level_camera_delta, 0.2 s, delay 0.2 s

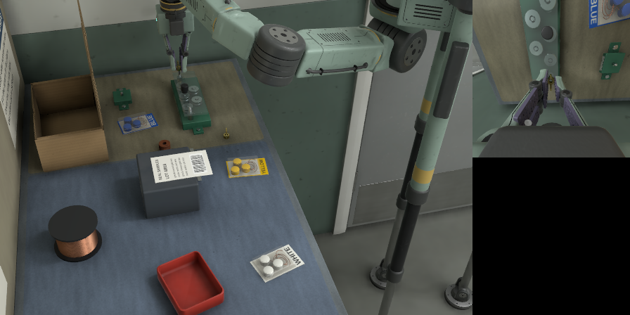R -144 816 1298, 0 100 -1, -98 0 -18, 11. Base. Camera 895, 0 66 76, 100 0 0

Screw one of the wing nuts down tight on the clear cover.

R501503501501499500497 B500500500
